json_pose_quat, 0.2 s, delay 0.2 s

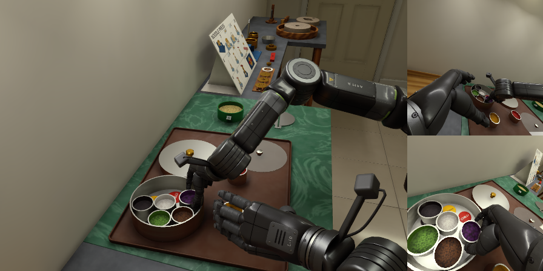R 634 -118 55, 27 8 -96, 27 -96 -1, 41, tips 15 8 125, 15 85 126, 6 43 73, -10 41 64, -22 39 57. L 501 122 260, 13 -86 -50, -97 0 -24, 96, tips 15 12 123, 21 -106 124, 4 -106 125, -13 -107 122, -28 -104 102. Camera 565 547 676, 4 -84 -54, -100 -5 -1
{"right": {"position": [0.634, -0.118, 0.055], "rotation": [0.023, -0.980, -0.136, -0.141], "gripper": 0.041, "thumb": [0.015, 0.008, 0.125], "index": [0.015, 0.085, 0.126], "middle": [0.006, 0.043, 0.073], "ring": [-0.010, 0.041, 0.064], "little": [-0.022, 0.039, 0.057]}, "left": {"position": [0.501, 0.122, 0.260], "rotation": [0.269, 0.569, -0.653, 0.421], "gripper": 0.096, "thumb": [0.015, 0.012, 0.123], "index": [0.021, -0.106, 0.124], "middle": [0.004, -0.106, 0.125], "ring": [-0.013, -0.107, 0.122], "little": [-0.028, -0.104, 0.102]}}

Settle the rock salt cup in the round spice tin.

{"right": {"position": [0.634, -0.118, 0.084], "index": [0.015, 0.086, 0.126], "middle": [0.006, 0.043, 0.074], "ring": [-0.010, 0.040, 0.066], "little": [-0.021, 0.039, 0.059]}, "left": {"rotation": [0.268, 0.569, -0.654, 0.421]}}
